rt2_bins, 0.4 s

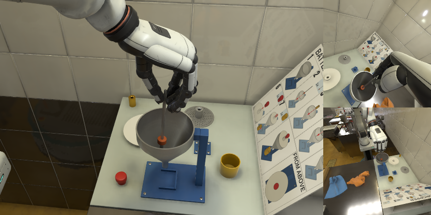R 627 129 1167, 0 0 -100, 97 23 0, 0, tips 22 55 176, 29 78 179, 6 74 176, -18 71 173, -39 73 155. Base. Camera 623 -410 1621, -1 74 -67, 100 0 -1

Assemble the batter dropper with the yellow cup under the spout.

0 129 126 101 134 120 128 255 128 128 128 128 128 128 128 128 128 128 128 128 128 128 128 128 128 128
